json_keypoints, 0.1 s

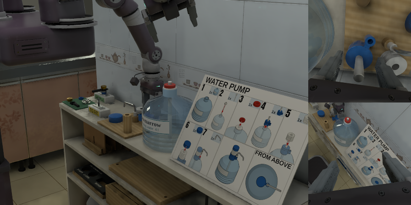R 300 -281 452, 56 39 -73, 80 -48 36, 94. L 529 138 71, -1 0 -100, 6 100 0, 72. Base. Camera -337 -1069 583, 56 77 -31, 81 -59 -1
{"right": {"points": [232.4, -327.0, 540.2, 254.1, -253.1, 432.0, 345.2, -308.3, 472.6]}, "left": {"points": [530.6, 138.4, 191.4, 531.8, 184.1, 71.3, 526.4, 92.5, 71.5]}, "base": [0.0, 0.0, 0.000]}

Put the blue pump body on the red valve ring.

{"right": {"points": [232.0, -326.9, 540.1, 253.9, -252.9, 432.0, 344.9, -308.1, 472.7]}, "left": {"points": [529.2, 137.9, 169.5, 531.2, 183.4, 49.4, 525.9, 91.8, 49.6]}, "base": [0.0, -0.1, 0.000]}
